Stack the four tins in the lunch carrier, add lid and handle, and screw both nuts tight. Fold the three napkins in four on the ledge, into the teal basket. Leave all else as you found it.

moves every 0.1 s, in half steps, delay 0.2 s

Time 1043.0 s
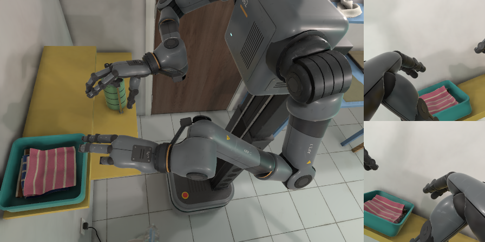C555 R466623354455575452420442485096t517487622i529606624m506607625r487540566e504615469 L472622314440575528580558515096t517513622i529394623m506393625r487460566e599637314

hold
R498502500500500500500
L498502498
hold
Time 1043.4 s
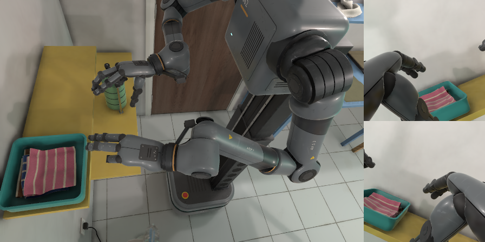C555 R467625358451573452422439486096t517487622i529606624m506607625r487540566e507616473 L473624316436573526577562514096t517513622i529394623m506393625r487460566e604637319

hold
hold
hold
hold
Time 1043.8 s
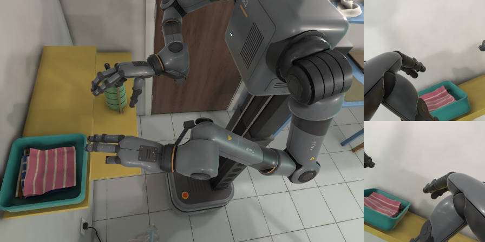C555 R467625358451573453422439486096t517487622i529606624m506607625r487540566e507616473 L473624316437573526577562514096t517513622i529394623m506393625r487460566e604637318

hold
R498500498
R498500500 L498502500
R498500500
